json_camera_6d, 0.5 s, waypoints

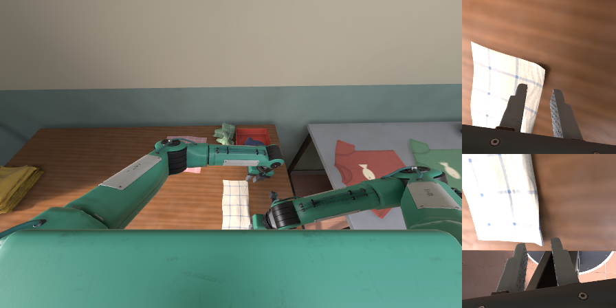R 100 303 638, -31 55 77, 95 17 26, 28. L 99 124 767, -31 55 77, 95 17 26, 28. Base. Head 0 54. Camera 1538, 0 -58 -81
{"right": {"position": [0.100, 0.303, 0.638], "rotation": [-0.013, -0.815, 0.579, 0.949, 0.172, 0.263], "gripper": 0.028}, "left": {"position": [0.099, 0.124, 0.767], "rotation": [-0.011, -0.817, 0.577, 0.951, 0.170, 0.259], "gripper": 0.028}, "base": [0.000, 0.000, 0.000], "head": [0.001, 0.948]}

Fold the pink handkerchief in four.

{"right": {"position": [0.092, 0.198, 0.663], "rotation": [-0.525, -0.726, 0.444, 0.840, -0.358, 0.408], "gripper": 0.028}, "left": {"position": [-0.035, 0.047, 0.773], "rotation": [-0.549, -0.715, 0.432, 0.826, -0.385, 0.413], "gripper": 0.028}, "base": [0.000, 0.000, 0.000], "head": [0.000, 0.949]}
